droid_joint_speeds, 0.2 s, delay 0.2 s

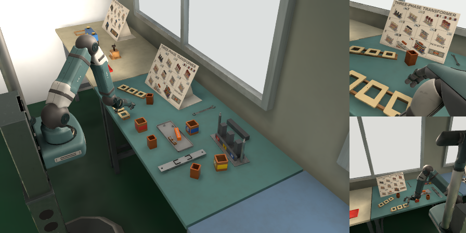R joints -35 45 125 -35 42, 467 329 903, -3 47 -88, 100 6 0, 78, tips 15 0 124, 24 91 126, 6 95 125. Torso joints 726. Base. Camera -29 -1201 1994, 39 71 -59, 87 -49 -1

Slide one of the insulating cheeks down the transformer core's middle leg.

[0.00, 0.01, 0.00, -0.01, 0.00, 0.32, 0.001, 0.021, 0.000, 0.001, -0.006, 0.000, 0.000, -0.010, 0.000, 0.000, 0.000, 0.000, 0.00]
